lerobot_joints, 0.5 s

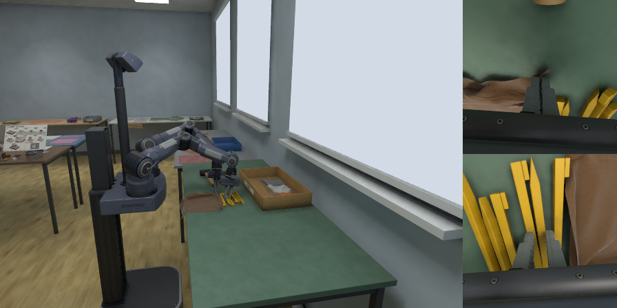R joints -48 95 -78 71 -111 -78 69, 535 -52 26, -14 0 -99, -99 -5 14, 16. L joints 26 67 44 92 -56 52 -46, 485 77 21, -9 -34 -94, 99 1 -10, 2. Torso joints 594. Base. Camera 260 -1587 688, 19 95 -25, 98 -19 0
{"right_j1.pos": -47.7, "right_j2.pos": 94.7, "right_j3.pos": -78.4, "right_j4.pos": 71.3, "right_j5.pos": -111.4, "right_j6.pos": -77.7, "right_j7.pos": 69.4, "right_grip.pos": 15, "left_j1.pos": 26.1, "left_j2.pos": 66.8, "left_j3.pos": 44.3, "left_j4.pos": 92.3, "left_j5.pos": -55.7, "left_j6.pos": 51.5, "left_j7.pos": -46.0, "left_grip.pos": 2, "t1.pos": 594.2, "forward.pos": 0.0, "left.pos": 0.0, "turn_left.pos": 0.0}

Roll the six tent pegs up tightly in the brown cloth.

{"right_j1.pos": -47.5, "right_j2.pos": 92.9, "right_j3.pos": -79.5, "right_j4.pos": 70.9, "right_j5.pos": -112.8, "right_j6.pos": -79.4, "right_j7.pos": 69.3, "right_grip.pos": 8, "left_j1.pos": 26.1, "left_j2.pos": 66.8, "left_j3.pos": 44.3, "left_j4.pos": 92.3, "left_j5.pos": -55.7, "left_j6.pos": 51.6, "left_j7.pos": -46.0, "left_grip.pos": 0, "t1.pos": 594.1, "forward.pos": 0.0, "left.pos": 0.0, "turn_left.pos": 0.0}
